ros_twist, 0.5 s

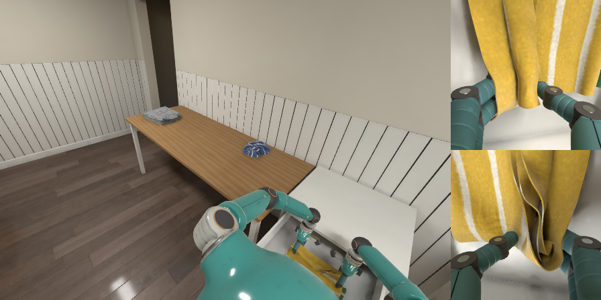R 490 -109 713, -21 -1 -98, 98 1 -21, 17, tips 0 -18 145, 12 17 146, -12 16 147. L 491 104 714, -20 -1 -98, -98 0 20, 17, tips 0 18 145, 12 -17 147, -12 -16 147. Base. Camera -211 0 1666, 62 58 -52, 70 -71 5

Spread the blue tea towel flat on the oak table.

right_twist: {linear: {x: 0.021, y: 0.000, z: -0.004}, angular: {x: 0.00, y: -0.34, z: -0.03}}
right_gripper: {position: 0.023}
right_thumb: {thumb_x: 0.000, thumb_y: 0.000, thumb_z: 0.000}
right_index: {index_x: 0.000, index_y: 0.002, index_z: 0.000}
right_middle: {middle_x: 0.000, middle_y: 0.004, middle_z: 0.000}
left_twist: {linear: {x: 0.022, y: -0.001, z: -0.002}, angular: {x: 0.01, y: -0.34, z: 0.02}}
left_gripper: {position: 0.023}
left_thumb: {thumb_x: 0.000, thumb_y: 0.000, thumb_z: 0.000}
left_index: {index_x: 0.000, index_y: -0.002, index_z: -0.001}
left_middle: {middle_x: 0.000, middle_y: -0.004, middle_z: -0.001}
cmd_vel: {linear: {x: 0.000, y: 0.000}, angular: {z: 0.000}}
